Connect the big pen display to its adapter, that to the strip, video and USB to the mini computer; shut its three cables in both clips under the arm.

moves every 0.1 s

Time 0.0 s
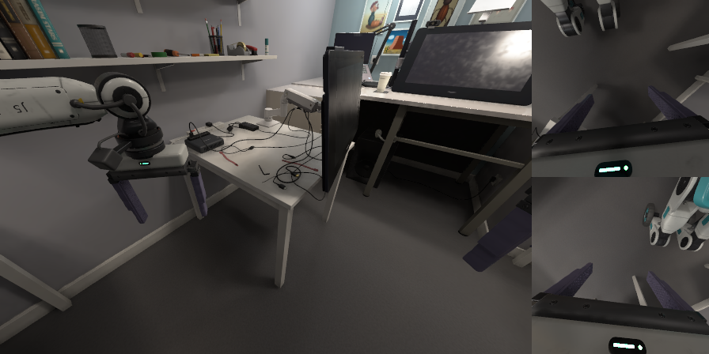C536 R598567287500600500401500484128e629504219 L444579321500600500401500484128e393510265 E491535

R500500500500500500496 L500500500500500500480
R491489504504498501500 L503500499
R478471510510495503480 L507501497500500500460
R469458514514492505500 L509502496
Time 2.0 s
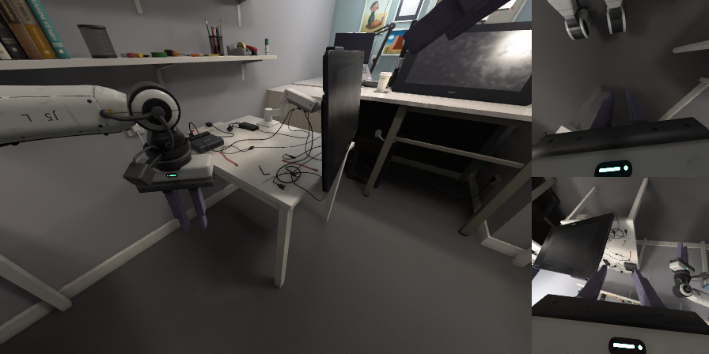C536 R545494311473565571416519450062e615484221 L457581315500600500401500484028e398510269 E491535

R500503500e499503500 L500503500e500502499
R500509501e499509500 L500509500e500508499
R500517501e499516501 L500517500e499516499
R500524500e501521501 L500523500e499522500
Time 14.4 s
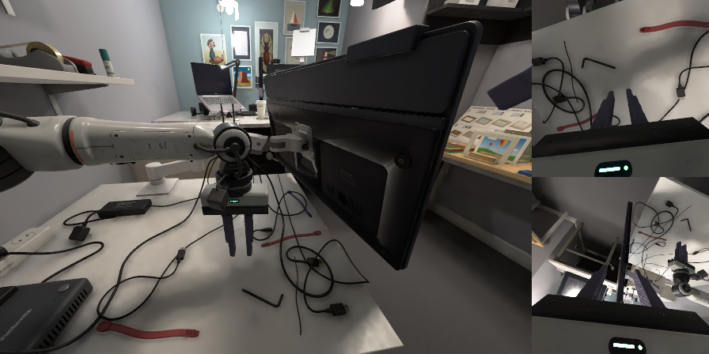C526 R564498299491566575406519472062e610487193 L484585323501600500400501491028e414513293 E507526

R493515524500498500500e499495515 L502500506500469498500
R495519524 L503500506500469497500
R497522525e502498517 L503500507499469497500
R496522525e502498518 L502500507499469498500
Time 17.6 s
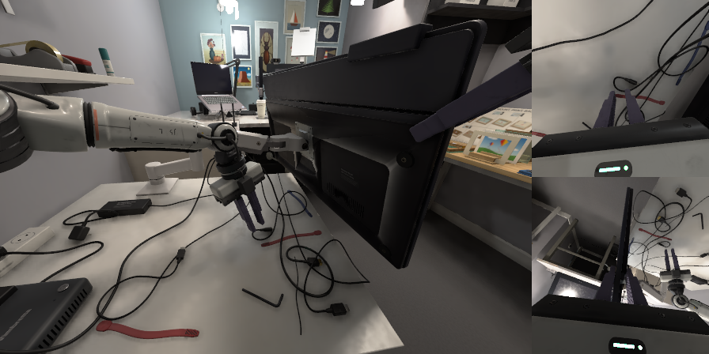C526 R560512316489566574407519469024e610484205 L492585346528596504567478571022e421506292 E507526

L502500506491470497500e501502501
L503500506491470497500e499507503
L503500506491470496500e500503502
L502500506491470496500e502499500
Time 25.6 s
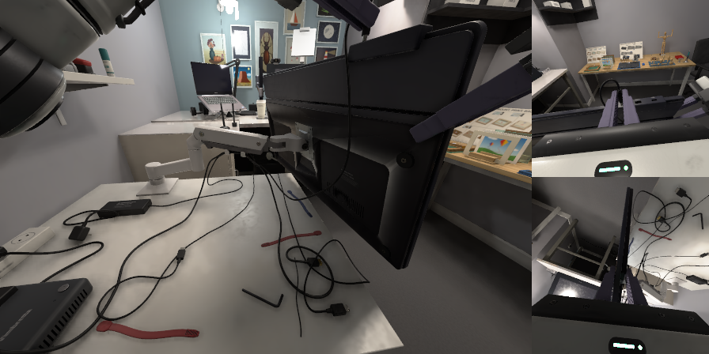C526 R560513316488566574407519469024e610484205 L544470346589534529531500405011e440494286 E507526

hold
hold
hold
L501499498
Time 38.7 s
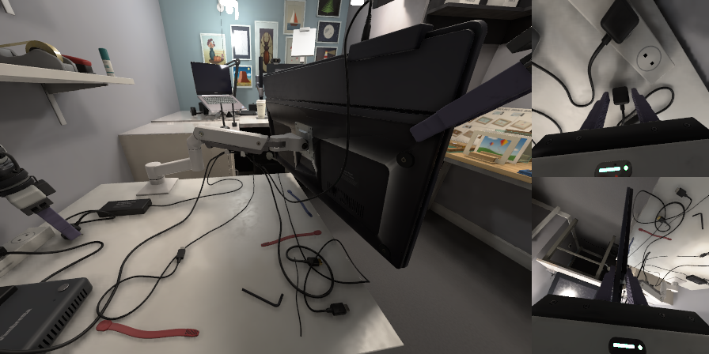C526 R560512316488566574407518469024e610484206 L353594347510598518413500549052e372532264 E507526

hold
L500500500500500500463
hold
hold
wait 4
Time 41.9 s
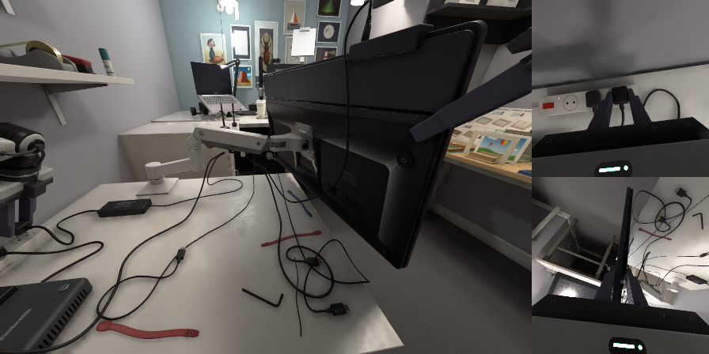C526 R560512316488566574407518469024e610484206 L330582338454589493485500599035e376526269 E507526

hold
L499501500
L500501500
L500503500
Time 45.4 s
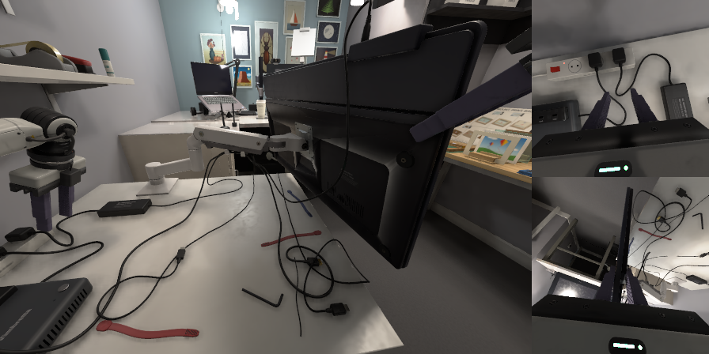C526 R560512316488566574407518469024e610484206 L362576339464593494488501599048e377524269 E507526

L566495498499501490500e507492506
L566496497500501490497e507493507
L566498496500501490500
L566498495500501490500
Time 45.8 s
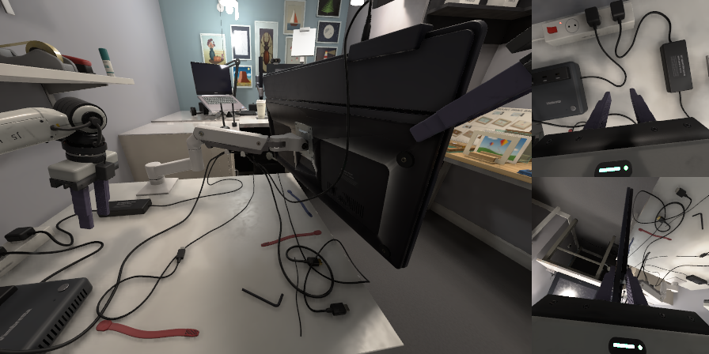C526 R560512316488566574407518469024e610484206 L390574338476597495490502599045e380521271 E507526

L566498494500501490500
L566498493499501490496
L566498492499501490500e512493510
L566498491500501490500
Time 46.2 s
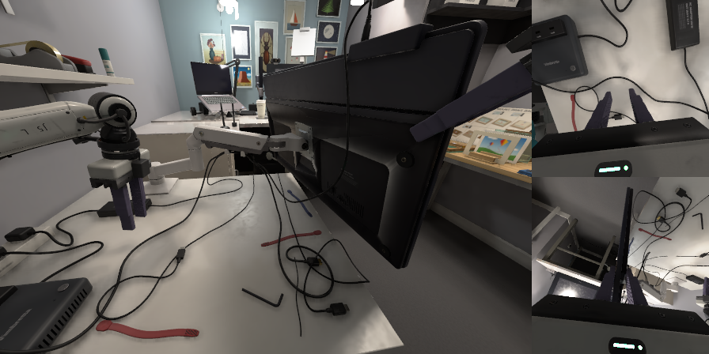C526 R560512316488566574407518469024e610484206 L419573335489599496492503600041e384519276 E507526

L566498491501502490500
L565499491500502490495
L565500490500501490500
L566501490500501490500
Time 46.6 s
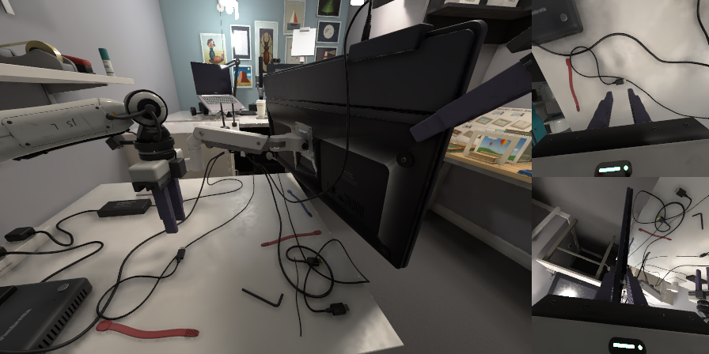C526 R560512316488566574407518469024e610484206 L447572331502600497495503600036e391517281 E507526

L566502490500501490500e520494513
L566503491501501490500e522495514
L565504491501502490500
L565507491501502490500
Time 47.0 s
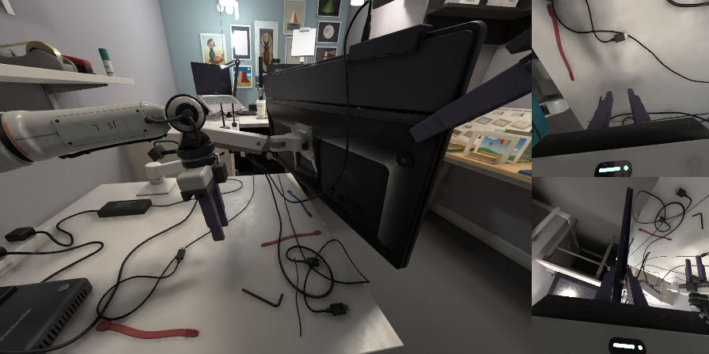C526 R560512316488566574407518469024e610484206 L476574327516599498498502600036e400516288 E507526

L565509492501501490500
L564511493501501490500
L562513494501501490500
L559515495501501491500
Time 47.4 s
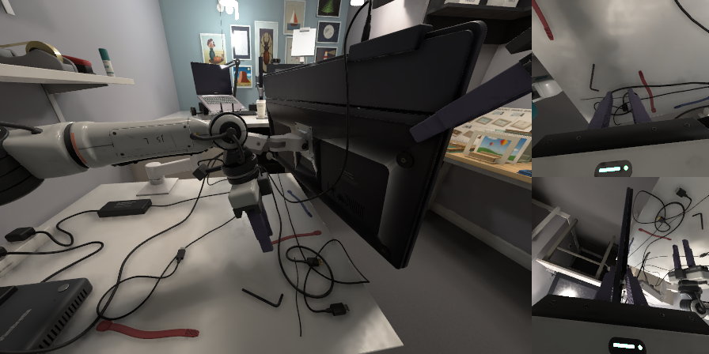C526 R560512316488566574407518469024e610484206 L503579324528596499500501600036e413518295 E507526

L550516497501501493500
L539515498501501495500
L522509500
L507503501501500498500
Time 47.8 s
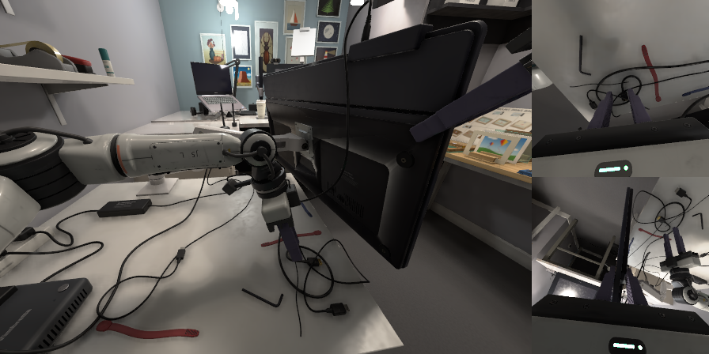C526 R560512316488566574407518469024e610484206 L517584323533594499501500600036e423521299 E507526

hold
hold
L506513503500498500494
L512525506500497500500
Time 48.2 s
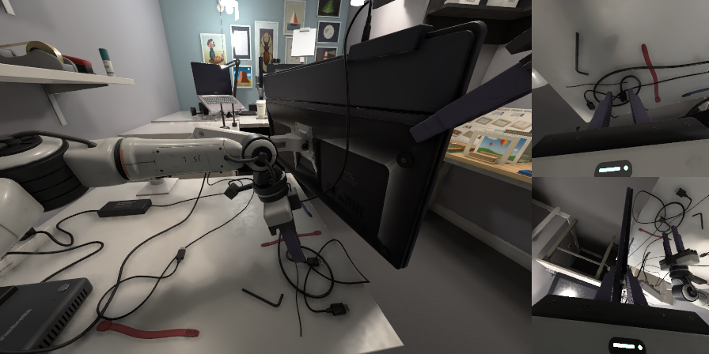C526 R560512316488566574407518469024e610484206 L519588324534594500499500600036e424522299 E507526

L510527505
L506521502
L508513500
L512505500
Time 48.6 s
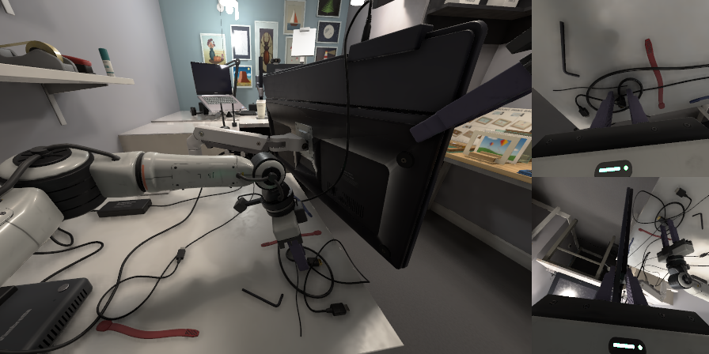C526 R560512316488566574407518469024e610484206 L523596325534594500498500600030e428526301 E507526

L514501501500499500500
L514500501
L509500500
L503499500
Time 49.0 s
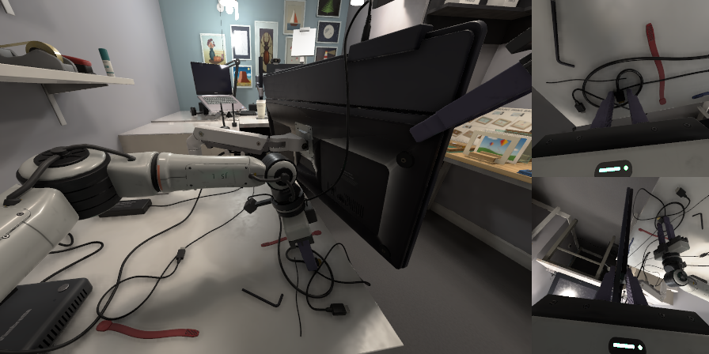C526 R560512316488566574407518469024e610484206 L527596325534594501497500600030e433527301 E507526

hold
L500500500500500499470
hold
hold
hold
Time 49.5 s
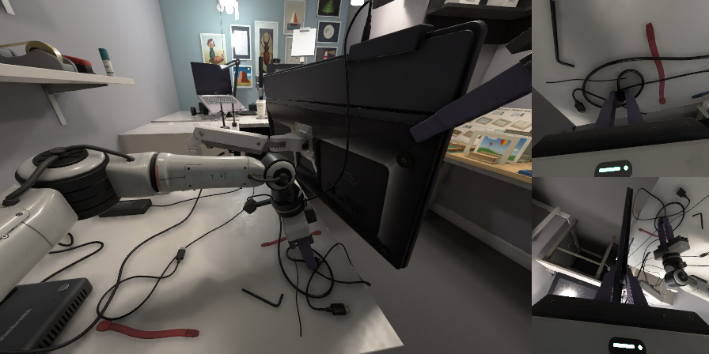C526 R560512316488566574407518469024e610484206 L527596325535594501497500600021e433527301 E507526

hold
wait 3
L492499500
L484498499e485494497
L478495499
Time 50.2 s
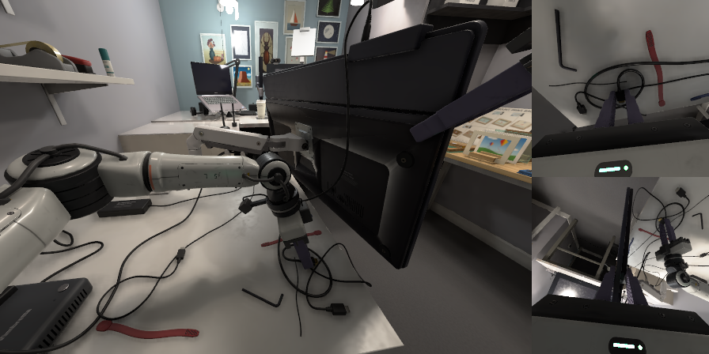C526 R560512316488566574407518469024e610484206 L524595325535594501497500600020e429526301 E507526

L474491498
L471483499
L473474499
L481461499
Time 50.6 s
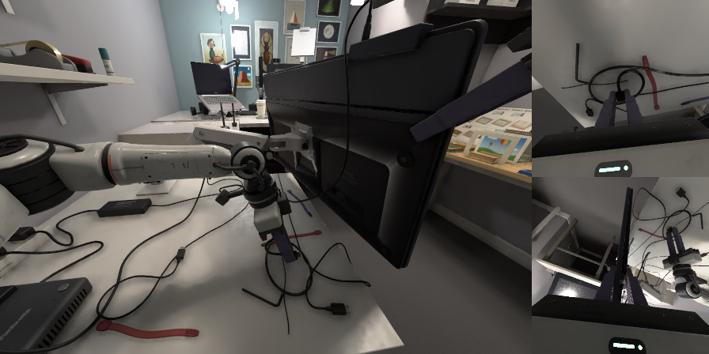C526 R560512316488566574407518469024e610484206 L512588324535594501497500600020e418522298 E507526

L489452499501503501500
L494453500505514501500
L497458500509526501500
L498463500512534501500
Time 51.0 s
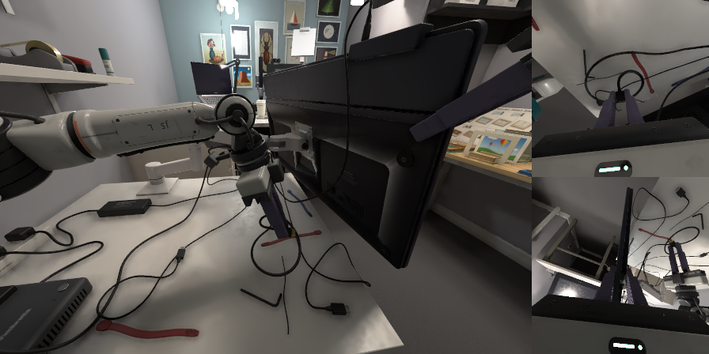C526 R560512316488566574407518469024e610484206 L509568324535594501518493598020e417515295 E507526

L498465501514538500500
L499465501515539500500
L500465501515539500500
L501465501515539500500
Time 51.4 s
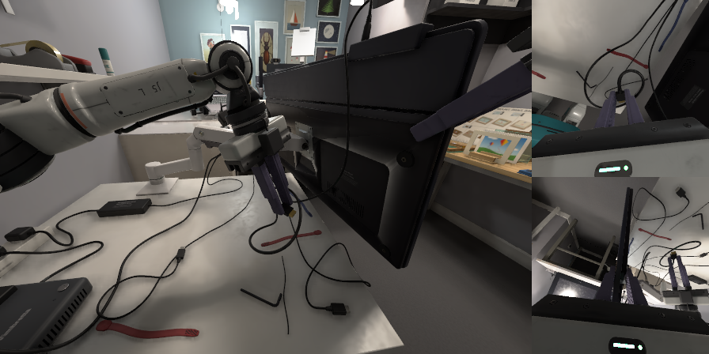C526 R560512316488566574407518469024e610484206 L508552324535594501569474568020e419512294 E507526

L502466500514539500500
L503466500515539500500
L503465500515538500500
L504465499515538500500
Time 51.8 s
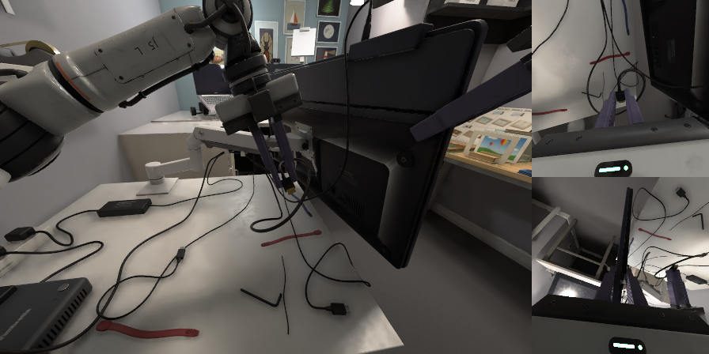C526 R560512316488566574407518469024e610484206 L509537325535594501593465512020e426508294 E507526

L506466499515539500500
L507466499516538499500
L507466500517537496500
L508466500519536493500
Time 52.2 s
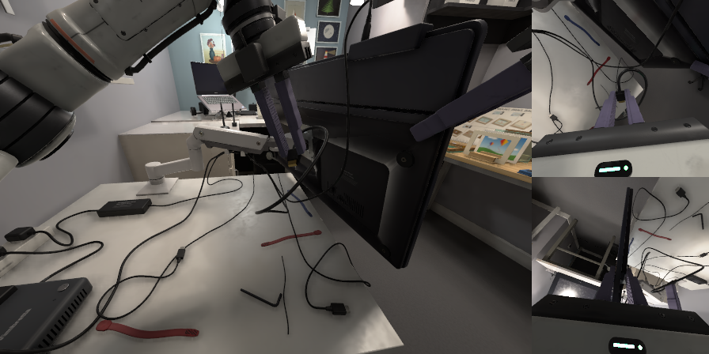C526 R560512316488566574407518469024e609484206 L512521324538592502581468451020e433503292 E507526

L510467500521534490500
L511466500523533490500
L511465500524531490500
L514459499523524488500
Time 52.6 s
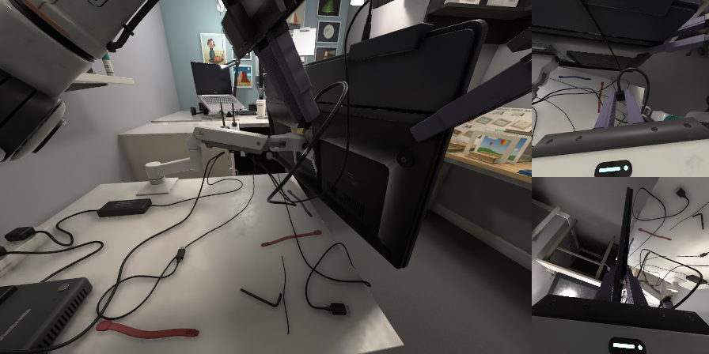C526 R560512316488566574407518469024e610484206 L516506324554584509541484410020e432501291 E507526

L517452499520515485500
L522444499515506481500
L526439500511500478500
L532440501509497477500
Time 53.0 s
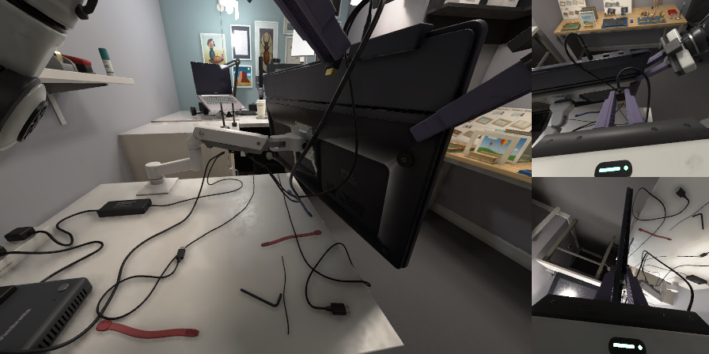C526 R560512316488566574407518469024e610484206 L526483324575563520527498404020e432498289 E507526

L537445503508497477500
L541461507507497480500
L541479511506498484500
L532497517504499491500
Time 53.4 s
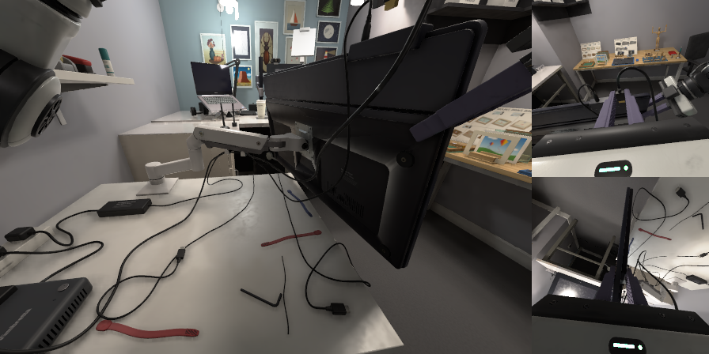C526 R560512316488566574407518469024e609484206 L543465326588537529531500405020e437497289 E507526

L519506522501499496500
L507509522
L498507519
L496503512
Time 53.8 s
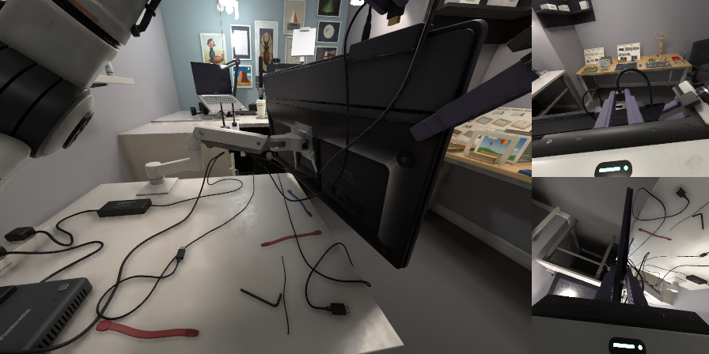C526 R560512316488566574407518469024e610484206 L547468335590533530531500405020e442500291 E507526

hold
hold
hold
hold
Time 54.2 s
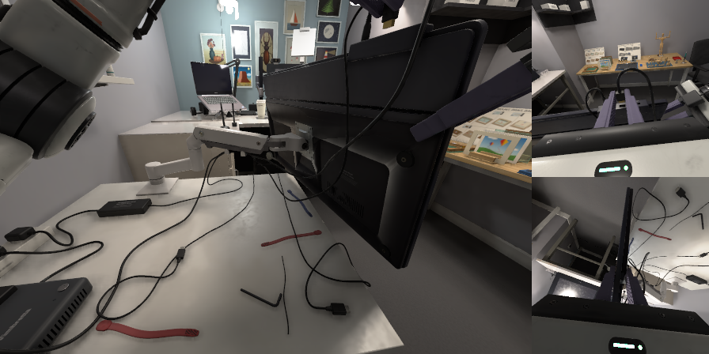C526 R560512316488566574407518469024e610484206 L547468336589534530531500405020e442500291 E507526

hold
hold
hold
hold
hold
